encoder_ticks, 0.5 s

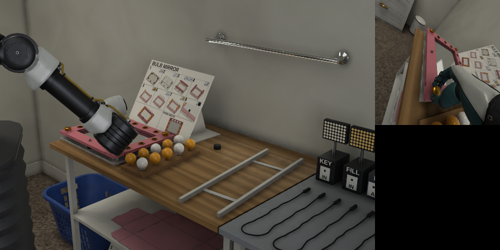R joints -13 45 106 32 -49 8, 416 -436 64, 7 -10 -99, 99 10 6, 19, tips 15 28 125, 24 61 125, 6 63 125, -11 43 56, -22 42 51. Torso joints 398. Base. Camera -1367 -334 779, 92 -20 -34, -21 -98 -1
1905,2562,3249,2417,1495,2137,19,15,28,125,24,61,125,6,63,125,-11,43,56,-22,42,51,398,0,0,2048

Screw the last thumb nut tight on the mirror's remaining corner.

1894,2623,3248,2552,1531,2015,4,15,37,122,24,58,124,6,56,122,-11,43,55,-21,41,51,398,0,0,2048
